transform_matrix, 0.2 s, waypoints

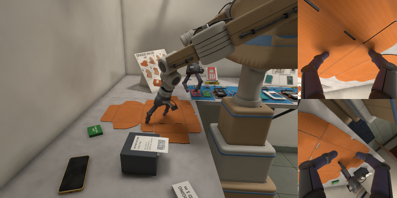R 259 -75 107, 5 44 -90, -60 73 33, 42, tips 0 -31 138, 0 27 138. L 443 70 18, 25 -25 -94, 70 71 -1, 98, tips 0 61 146, 0 -54 146. Base. Camera 414 800 412, 9 -92 -38, -100 -9 -1
right matrix: -0.801 -0.596 0.049 0.259 -0.518 0.732 0.442 -0.075 -0.299 0.329 -0.896 0.107; gripper: 0.042; thumb: 0.000 -0.031 0.138; index: 0.000 0.027 0.138
left matrix: -0.670 0.700 0.246 0.443 0.654 0.714 -0.251 0.070 -0.352 -0.008 -0.936 0.018; gripper: 0.098; thumb: 0.000 0.061 0.146; index: 0.000 -0.054 0.146
base: 0.000 0.000 0.000

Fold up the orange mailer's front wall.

right matrix: -0.701 -0.711 0.050 0.259 -0.632 0.653 0.417 -0.056 -0.329 0.261 -0.908 0.100; gripper: 0.057; thumb: 0.000 -0.038 0.139; index: 0.000 0.035 0.138
left matrix: -0.665 0.708 0.236 0.438 0.666 0.706 -0.241 0.072 -0.337 -0.003 -0.941 0.006; gripper: 0.097; thumb: 0.000 0.057 0.147; index: 0.000 -0.056 0.147
